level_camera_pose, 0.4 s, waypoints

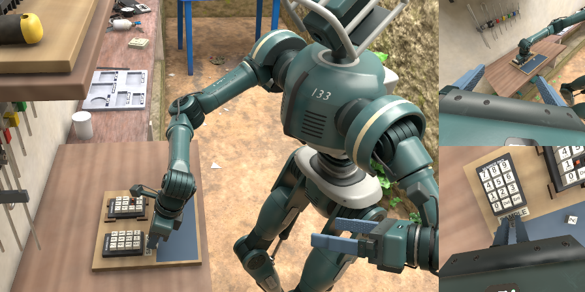R -148 860 748, -34 94 2, 5 0 100, 15. L 201 543 498, -84 30 46, 55 44 71, 110. Base. Camera 900, 2 60 80, 100 -3 0
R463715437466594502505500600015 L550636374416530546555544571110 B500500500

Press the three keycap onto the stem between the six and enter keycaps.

R463712438465594501505500600009
